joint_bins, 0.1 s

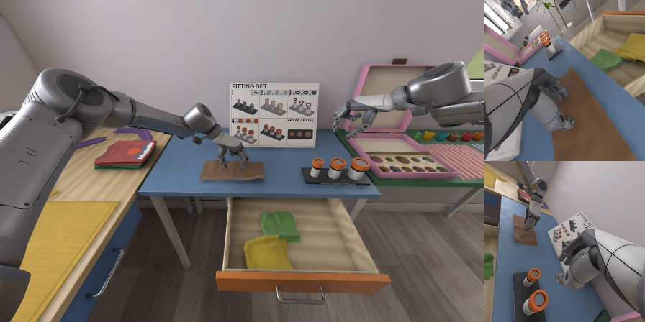R joints 122 82 -143 94 2 33 97, 664 -335 967, 16 19 -97, 63 74 24, 26, tips 15 30 134, 25 72 135, 7 72 135, -10 44 71. L joints 100 37 -127 67 -1 46 86, 701 36 790, -1 -2 -100, 3 100 -2, 46, tips 13 -20 134, 26 -82 135, 7 -82 135, -11 -44 71. Torso joints 544. Base. Head 0 38. Camera 143 -2 1255, 78 0 -62, 0 -100 0

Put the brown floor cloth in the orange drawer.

128 128 128 128 128 128 128 63 128 128 128 128 128 128 128 128 128 128 128 128 127 128 128 128 128 127 128 114 128 128 128 128 128 128 128 128 128 128 128 128 128 128 128 128 128 128
